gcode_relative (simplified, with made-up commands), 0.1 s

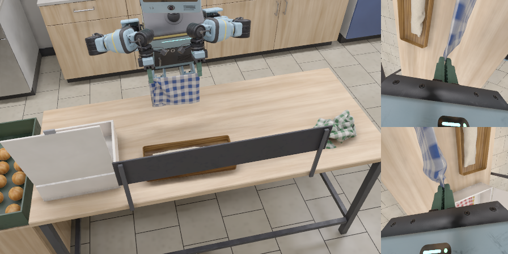R 559 -191 304, 31 1 -95, 95 -1 31, 3. L 562 51 303, 31 0 -95, -95 1 -31, 3. Base. Camera 1963 -246 1386, -69 12 -71, 20 98 -3

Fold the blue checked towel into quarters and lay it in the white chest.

T1 G91 G1 X0.0 Y0.0 Z0.0 A0.0 B0.0 C0.0 S0.0
T2 G91 G1 X0.0 Y0.0 Z0.0 A0.0 B0.0 C0.0 S5.5
M100 (base) 1.8 -4.9 0.0
